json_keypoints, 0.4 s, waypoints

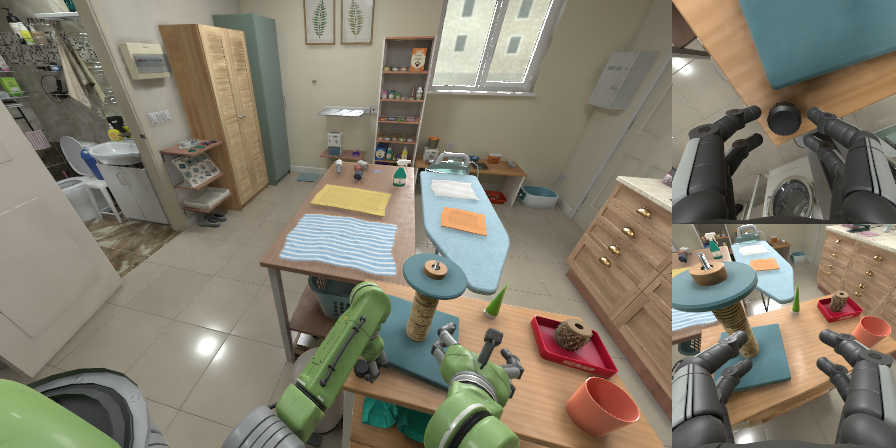R 458 -138 272, 83 -24 -50, -28 -96 0, 80, tips 19 -48 147, 18 48 146, -18 48 146, -18 -48 146. L 477 78 47, 0 1 -100, -42 -91 -1, 50, tips 18 33 147, 18 -34 147, -18 -33 147, -18 33 147. Camera 116 29 744, 79 27 -55, 33 -95 0
{"right": {"points": [358.2, -109.3, 332.3, 471.7, -90.2, 272.0, 444.2, -185.9, 272.1], "thumb": [19.0, -48.0, 146.6], "index": [18.4, 47.6, 146.4], "middle": [-18.4, 47.8, 146.3], "ring": [-18.4, -47.7, 146.4]}, "left": {"points": [477.4, 76.9, 167.4, 462.6, 45.7, 47.2, 492.4, 109.4, 47.6], "thumb": [18.2, 32.8, 146.6], "index": [18.4, -33.5, 146.7], "middle": [-18.4, -33.3, 146.6], "ring": [-18.4, 32.6, 146.9]}}

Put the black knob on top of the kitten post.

{"right": {"points": [358.4, -108.7, 332.9, 471.9, -89.7, 272.6, 444.3, -185.3, 272.7], "thumb": [18.9, -48.2, 146.6], "index": [18.4, 47.9, 146.4], "middle": [-18.4, 48.1, 146.3], "ring": [-18.4, -48.0, 146.3]}, "left": {"points": [477.6, 77.4, 142.9, 464.0, 49.2, 22.8, 491.3, 106.3, 23.0], "thumb": [18.2, 30.8, 146.8], "index": [18.4, -31.4, 146.9], "middle": [-18.4, -31.2, 146.8], "ring": [-18.4, 30.2, 146.9]}}
